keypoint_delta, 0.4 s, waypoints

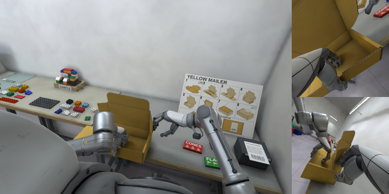R 89 516 584, -47 87 14, -74 -48 47, 29, tips 15 28 134, 24 72 135, 6 74 135, -12 74 131. L -91 615 559, -3 99 -10, -27 -10 -96, 58, tips 13 -14 134, 25 -88 135, 7 -87 135, -11 -89 131. Base. Camera 1437, 3 50 86, 100 -6 0

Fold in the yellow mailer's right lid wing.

R444501489501502501497498509t500500500i502503500 L500516502494494485496503496t500501500i500491500m500498501 B500500500
